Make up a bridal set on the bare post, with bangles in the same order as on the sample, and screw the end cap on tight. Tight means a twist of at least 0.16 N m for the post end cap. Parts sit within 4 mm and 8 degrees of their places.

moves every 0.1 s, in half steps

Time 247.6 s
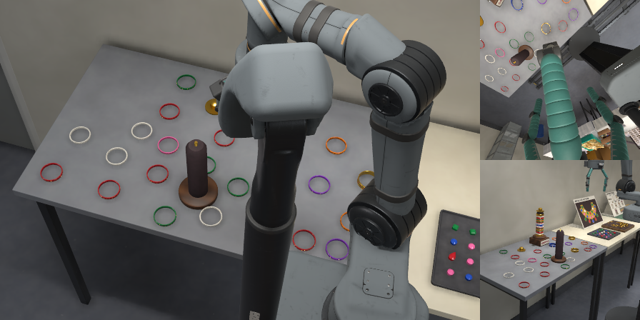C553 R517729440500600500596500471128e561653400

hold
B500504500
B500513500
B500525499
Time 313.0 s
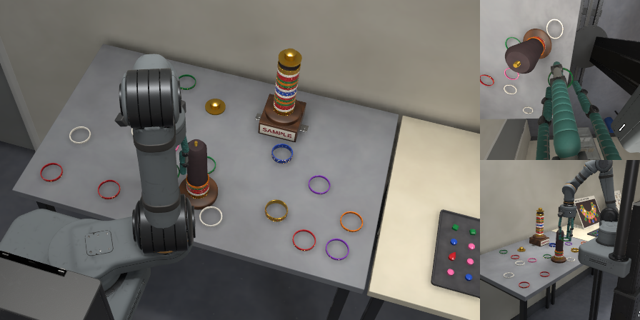C553 R468795465500600501550501414058e471684417

R549412541
R555434552
R560464559
R555494552
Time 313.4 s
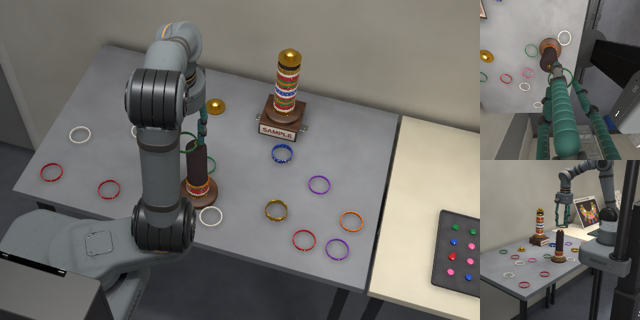C553 R480780475500600500550500413058e474685420

R536516531
R514520514
hold
R500502500
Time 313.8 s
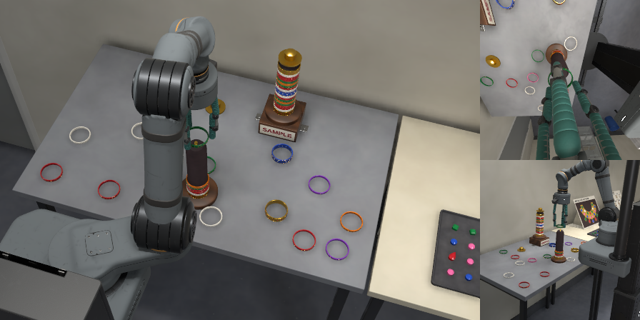C553 R484783479500600500550500413058e475686425

hold
hold
hold
R500516498
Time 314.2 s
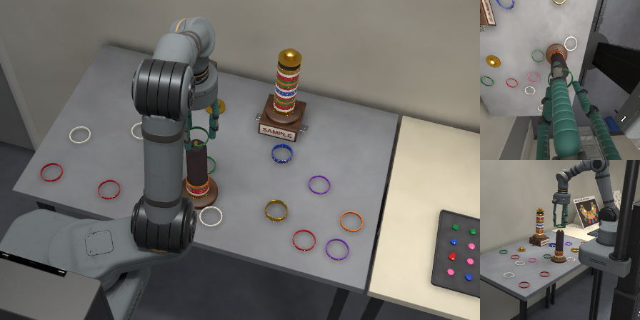C553 R484783479500600500550500413058e476686425

R501532496
R500542498
R500550500
R502562500
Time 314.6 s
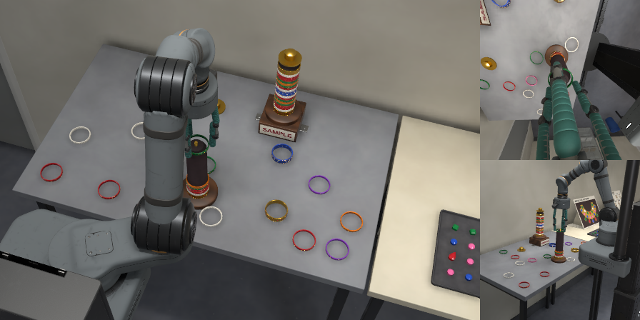C553 R484792478500600500550500414058e476688428

R502574500
R502584500
R502588500
R502584500e508536542
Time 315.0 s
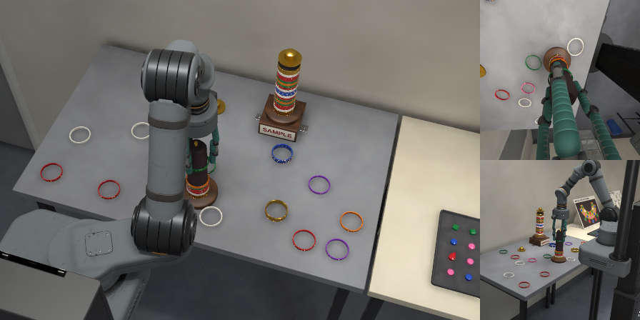C553 R484809478500600499550499413058e478693438

R502574500e509538536
R502554500
R504534501502500500517
R502518500
